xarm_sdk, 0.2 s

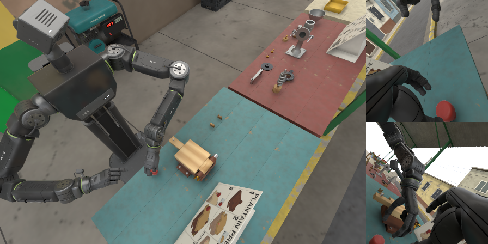R 430 -137 174, 31 59 -74, 35 65 67, 37, tips 13 5 105, 13 73 106, 5 37 62, -8 34 56, -18 33 50. L 466 -22 85, -3 -5 -100, -47 88 -3, 46, tips 12 -10 104, 20 -69 105, 5 -68 105, -9 -34 55, -18 -33 50. Base. Camera 833 -83 923, -42 34 -84, 74 67 -9
right.set_servo_cartesian([429.9, -137.3, 174.4, 137.9, -0.2, 152.1])
right.set_gripper_position(394)
right.move_thumb(12.9, 5.0, 104.5)
right.move_index(12.8, 73.1, 105.5)
right.move_middle(5.4, 36.7, 62.2)
right.move_ring(-8.4, 33.9, 55.7)
right.move_little(-18.2, 32.8, 50.1)
left.set_servo_cartesian([466.3, -21.5, 84.9, -178.2, -2.6, -151.9])
left.set_gripper_position(484)
left.move_thumb(12.3, -10.1, 104.1)
left.move_index(19.9, -68.7, 104.6)
left.move_middle(4.9, -68.4, 105.0)
left.move_ring(-8.7, -34.1, 55.3)
left.move_little(-18.4, -32.5, 50.1)
base.move(0.0, 0.0, 0.0)

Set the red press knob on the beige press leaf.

right.set_servo_cartesian([429.9, -137.5, 174.5, 138.0, -0.2, 152.1])
right.set_gripper_position(390)
right.move_thumb(12.8, 5.8, 104.5)
right.move_index(12.8, 73.3, 105.5)
right.move_middle(5.4, 36.7, 62.3)
right.move_ring(-8.5, 34.0, 55.7)
right.move_little(-18.1, 32.9, 50.1)
left.set_servo_cartesian([467.2, -26.4, 83.9, -179.8, 0.2, -150.0])
left.set_gripper_position(485)
left.move_thumb(12.4, -9.9, 104.1)
left.move_index(19.9, -68.8, 104.6)
left.move_ring(-8.7, -34.1, 55.4)
left.move_little(-18.1, -32.5, 50.2)
base.move(0.1, 0.1, 0.0)
